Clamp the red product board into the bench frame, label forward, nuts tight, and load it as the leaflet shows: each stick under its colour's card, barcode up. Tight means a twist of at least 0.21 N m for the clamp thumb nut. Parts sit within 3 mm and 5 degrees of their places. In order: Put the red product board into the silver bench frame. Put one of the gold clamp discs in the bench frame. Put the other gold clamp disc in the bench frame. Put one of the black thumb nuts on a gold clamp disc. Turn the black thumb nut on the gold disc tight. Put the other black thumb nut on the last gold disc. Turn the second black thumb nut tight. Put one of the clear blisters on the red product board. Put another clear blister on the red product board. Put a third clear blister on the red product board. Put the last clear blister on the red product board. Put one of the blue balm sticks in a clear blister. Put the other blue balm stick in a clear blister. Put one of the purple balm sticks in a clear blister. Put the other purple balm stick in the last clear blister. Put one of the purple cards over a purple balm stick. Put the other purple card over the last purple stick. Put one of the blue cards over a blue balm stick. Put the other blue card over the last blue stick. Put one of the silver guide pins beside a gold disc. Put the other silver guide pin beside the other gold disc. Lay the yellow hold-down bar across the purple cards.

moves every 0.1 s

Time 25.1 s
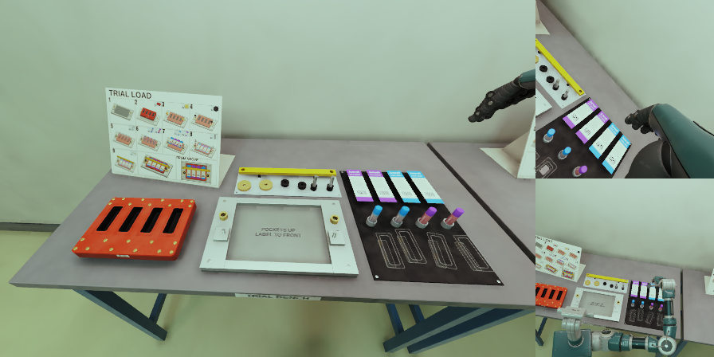C543 R606548333500600500478500598096t515488623i521606624m504606625r487607622l472604602e621535237 E488543

R499499499
R499497499
R499493499e500494500
R499487499e500487500
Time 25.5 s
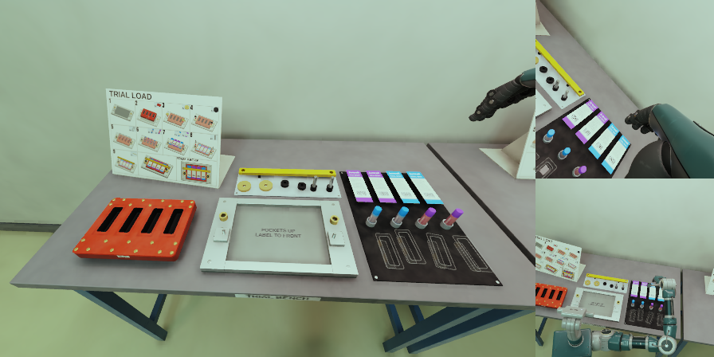C543 R606548333500600500478500598096t515488623i521606624m504606625r487607622l472604602e621535237 E488543

R498480499e500483501
R498475499e501482503
R499476500e501481502
R499477500e500479501
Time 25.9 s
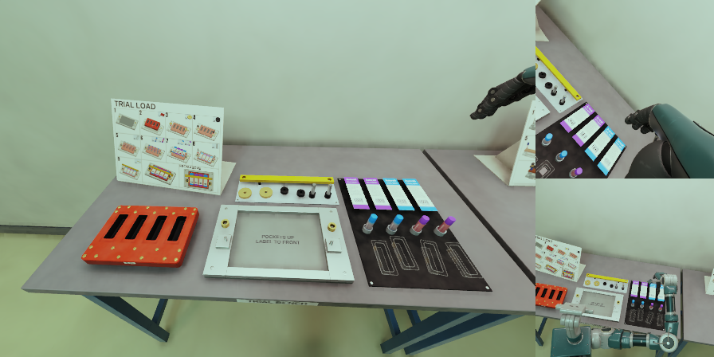C543 R606547333500600500478500598096t515488623i521606624m504606625r487607622l472604602e621536237 E488543

R499479499e500480500
R499479499e500481500
R499481499e500482500
R499482499e501483500
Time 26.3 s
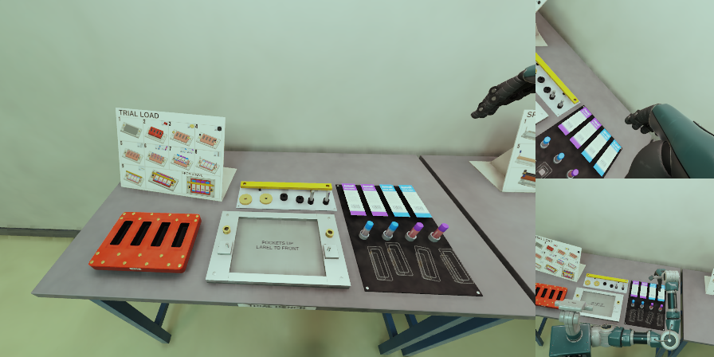C543 R606546333500600500478500598096t515488623i521606624m504606625r487607622l472604602e620535237 E488543

R498480499e501482501
R498479500e500480500
R499479500e500481500
R499480499e500482500
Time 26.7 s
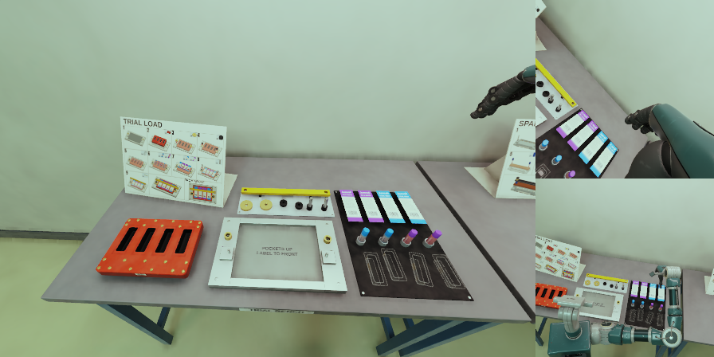C543 R606546333500600500478500598096t515488623i521606624m504606625r487607622l472604602e621535237 E488543

R499482499e501483500
R499481499e501482500
R498481499e500480499
R498486499e500482497
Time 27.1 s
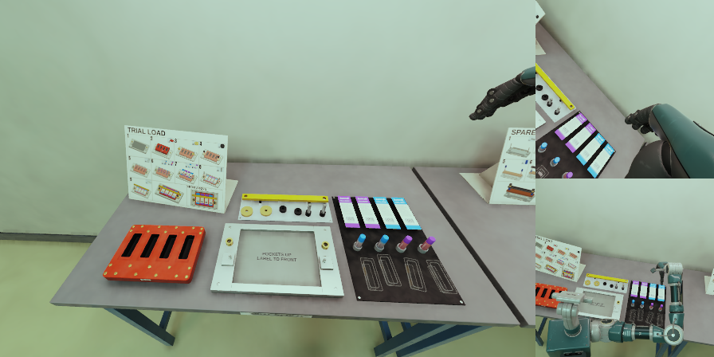C543 R606547333500600500478500598096t515488623i521606624m504606625r487607622l472604602e620535237 E488543

R499492499e500489498
R499497499e501499500
Re501504501
hold
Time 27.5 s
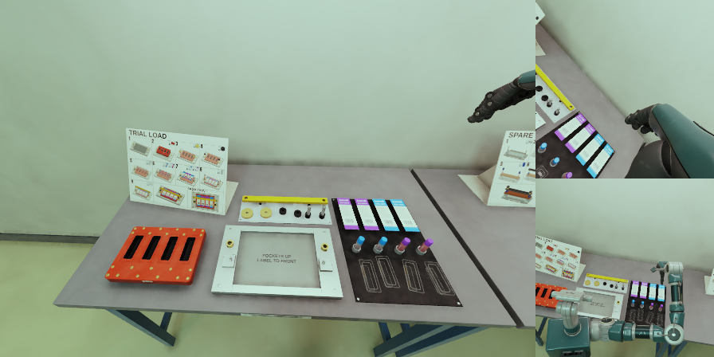C543 R606548333500600500478500598096t515488623i521606624m504606625r487607622l472604602e621535237 E488543

hold
hold
B502505503
B505517511
B510532521
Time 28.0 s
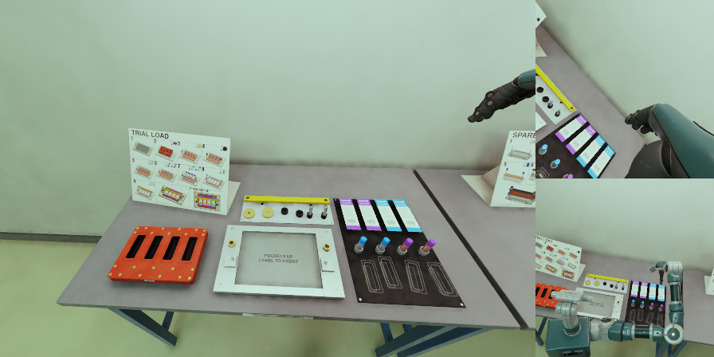C543 R605549333500600500478500598096t515488623i521606624m504606625r487607622l472604602e618535237 E488543

B514544528
B516550531
B514548529
B511538523
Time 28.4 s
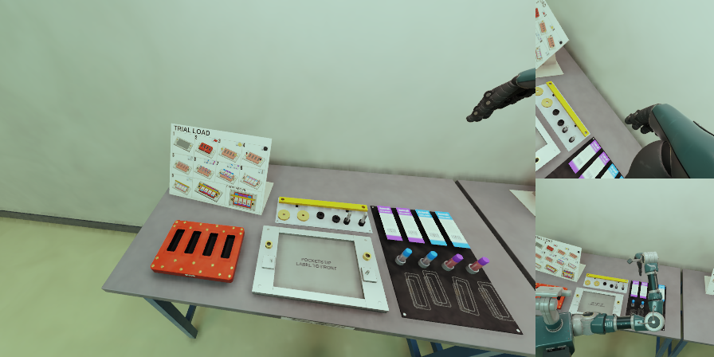C543 R605548333501600500478500598096t515488623i521606624m504606625r487607622l472604602e622535236 E488543

B507522514
hold
hold
hold
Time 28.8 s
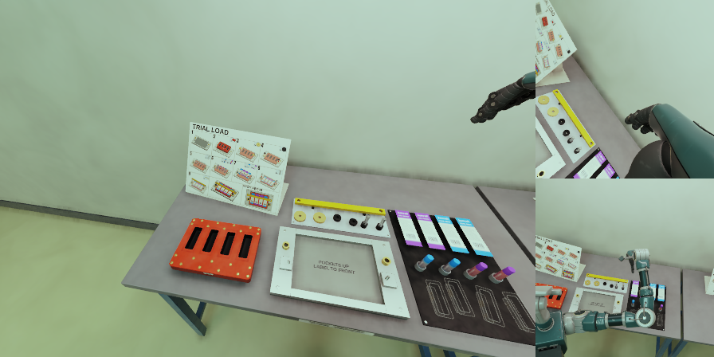C543 R607548333500600500478500598096t515488623i521606624m504606625r487607622l472604602e621535236 E488543

hold
hold
hold
hold
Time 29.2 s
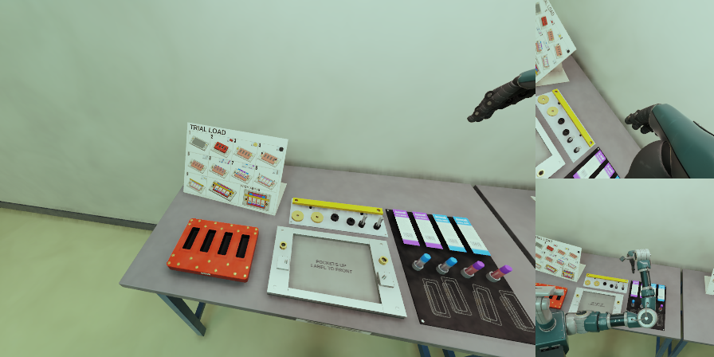C543 R606548333500600500478500598096t515488623i521606624m504606625r487607622l472604602e621535237 E488543

hold
hold
hold
E495504
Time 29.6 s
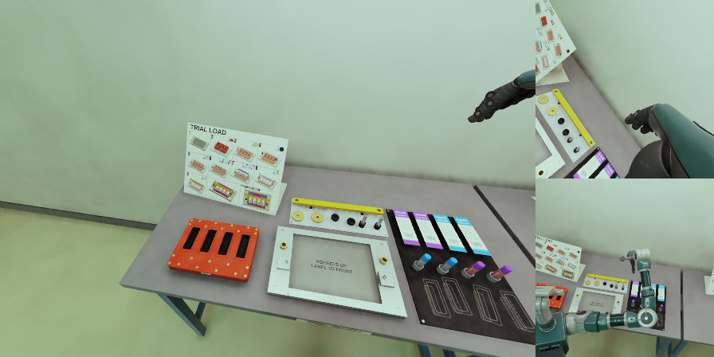C543 R606548333500600500478500598096t515488623i521606624m504606625r487607622l472604602e620535237 E488543

E476519
E450538
E433551
E437548
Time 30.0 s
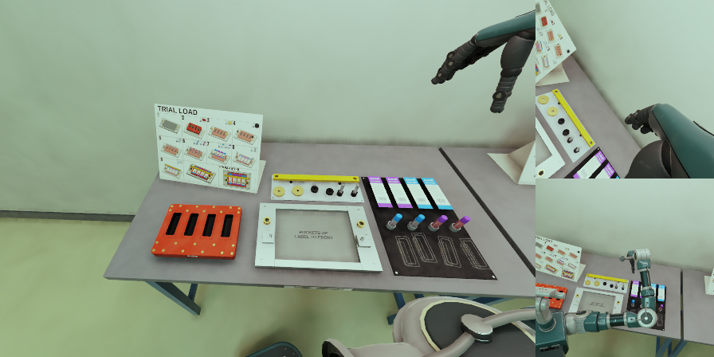C550 R588546350500600500463500593096t515488623i521606624m504606625r487607622l472604602e618533258 E478550

hold
hold
hold
hold
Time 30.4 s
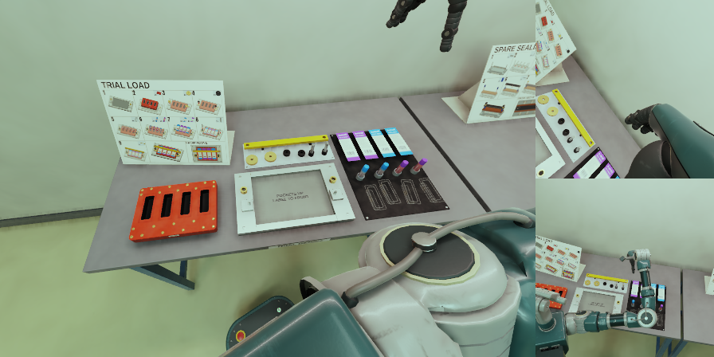C556 R570544363500600500450500587096t515488623i521606624m504606625r487607622l472604602e613531275 E470556

hold
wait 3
Rr500497501
Ri501500500m501500500r500476499l501488505
Ri502500500m502500500r501442481l504457504
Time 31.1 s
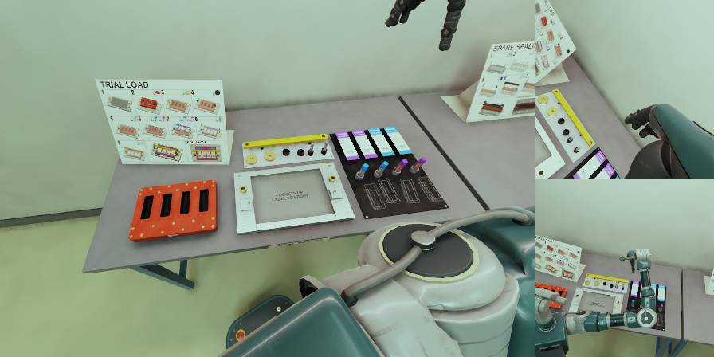C556 R570544363500600500450500587096t515488623i522605624m505606625r487590622l473596606e613531276 E470556

Ri502500500r502440455l507438480
Rr503463450l506451456
Rr501490468l503479457
Rr501499489l500498479
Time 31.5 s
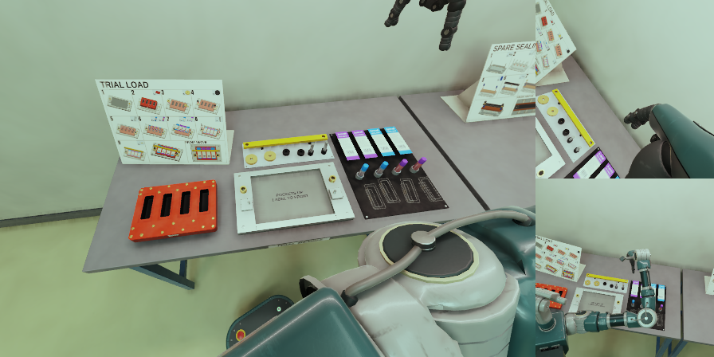C556 R570544363500600500450500587096t515488623i523606624m506606625r490540571l479538565e613531276 E470556

Rl501500495
Rr500500498l501500498
R498501500r500501496l500501496
R496504502500499500500
R493509504499497499500r500500498
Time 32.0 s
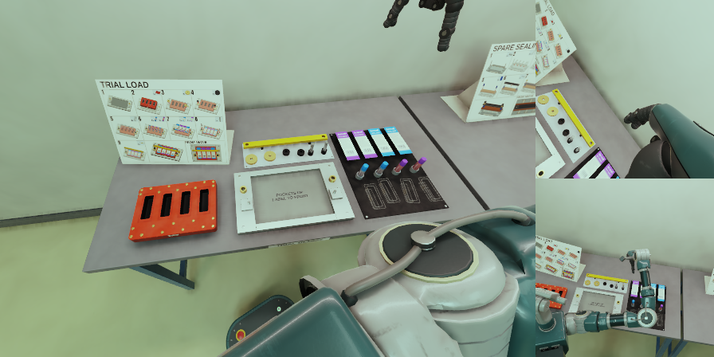C556 R570545364500600500449500586096t515488623i523606624m506606625r490540567l479539560e613531276 E470556

R490513507499496499500r500500499e498510515
R486517510498496499500e498516519
R483521512498495499500e496515522
R479526513498493498500e494517525
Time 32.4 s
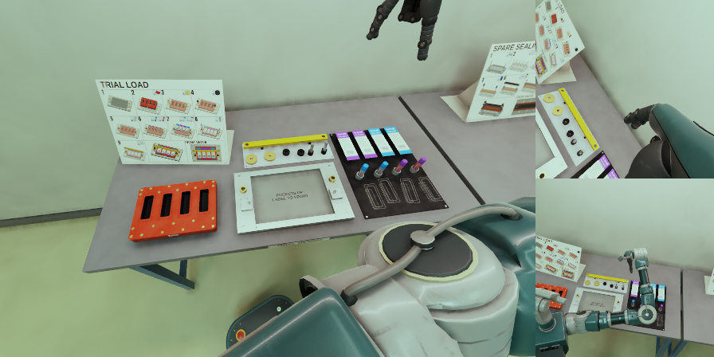C556 R564552368502600497444503583096t515488623i523606624m506606625r490540566l478539559e612536284 E470556

R476530514498492498500e493521526
R471533514498491498500e490523529
R467536514497491498500
R463539513497490498500
